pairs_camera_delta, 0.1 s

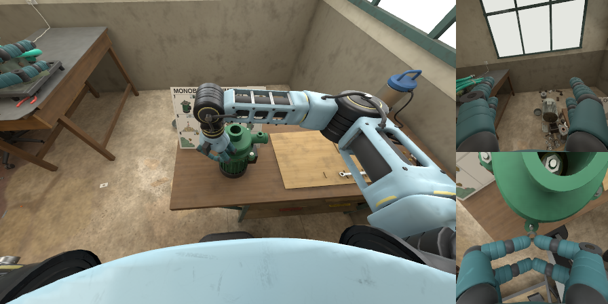R -37 14 519, 1 53 85, 90 37 -25, 3, tips 19 -9 108, 19 10 110, -19 6 109, -19 -6 108. L -456 -192 296, -12 -80 59, 98 -2 18, 112, tips 19 66 131, 19 -66 131, -19 -66 131, -19 66 131. Base. Camera 675, 0 -54 -84

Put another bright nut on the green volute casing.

R: position x=+0 y=+6 z=+11 rotation rx=+2.4 ry=+5.0 rz=-2.6 grip=-2 thumb thumb_x=+0 thumb_y=+2 thumb_z=-1 index index_x=+0 index_y=-5 index_z=-3 middle middle_x=+0 middle_y=-4 middle_z=-2 ring ring_x=+0 ring_y=+4 ring_z=-2 | L: position x=+0 y=+0 z=+0 index index_x=+0 index_y=+0 index_z=+0 middle middle_x=+0 middle_y=+0 middle_z=+0 | base forward=+0 left=+0 turn_left=+0.0
